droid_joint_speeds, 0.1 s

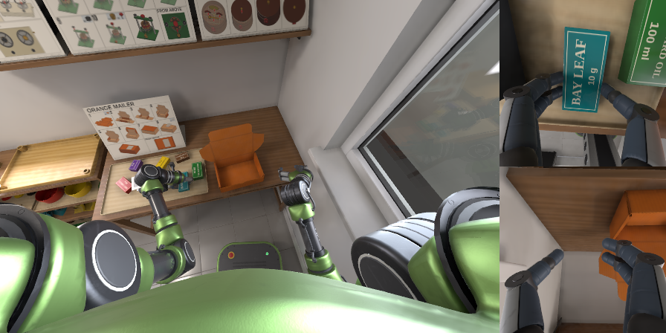R joints -16 -24 134 -47 -71 -74, 465 -198 993, 70 13 -70, -26 96 -8, 55, tips 0 -37 145, 12 35 146, -12 35 147. L joints 28 0 100 42 -99 76, 477 343 844, 20 4 -98, 21 -98 0, 47, tips 0 32 144, 12 -33 146, -12 -33 146. Torso joints 676. Base. Head -2 60. Camera 99 -2 1665, 50 -2 -87, -3 -100 0

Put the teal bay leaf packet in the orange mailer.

[0.00, 0.00, 0.00, 0.00, 0.00, 0.00, 0.57, 0.000, 0.000, 0.000, 0.000, 0.000, 0.000, 0.000, 0.000, 0.000, 0.01, 0.01, 0.07, 0.01, -0.07, 0.05, 0.74, 0.000, 0.000, 0.000, 0.000, 0.000, 0.000, 0.000, 0.000, 0.000, 0.000, 0.000, 0.000, 0.00, 0.00, 0.00]
